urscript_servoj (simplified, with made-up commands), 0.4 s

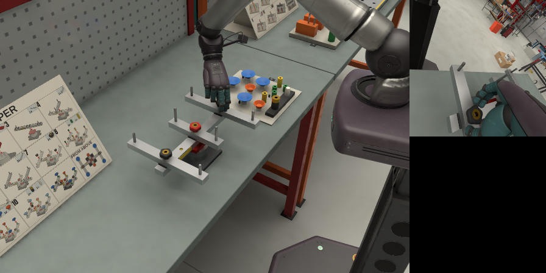R joints 6 61 -18 80 -141 -77 17, 496 -70 123, 1 0 -100, -53 85 0, 41, tips 15 19 124, 23 75 125, 6 75 125, -10 40 66, -22 39 59. Torso joints 864. Base. Camera 165 952 909, 27 -71 -65, -94 -35 0
servoj([0.1008, 1.0663, -0.3187, 1.3941, -2.4530, -1.3495, 0.2917])
rq_move(146)
set_thumb([0.015, 0.019, 0.124])
set_index([0.023, 0.075, 0.125])
set_middle([0.006, 0.075, 0.125])
set_ring([-0.010, 0.040, 0.066])
set_little([-0.022, 0.039, 0.059])
set_torso([0.864])
set_base([0.000, 0.000, 0.0000])

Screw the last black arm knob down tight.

servoj([0.0665, 1.0919, -0.3230, 1.3319, -2.5637, -1.4126, 0.1928])
rq_move(147)
set_index([0.024, 0.075, 0.125])
set_middle([0.006, 0.076, 0.125])
set_ring([-0.010, 0.040, 0.065])
set_little([-0.021, 0.039, 0.059])
set_base([0.000, 0.000, -0.0005])
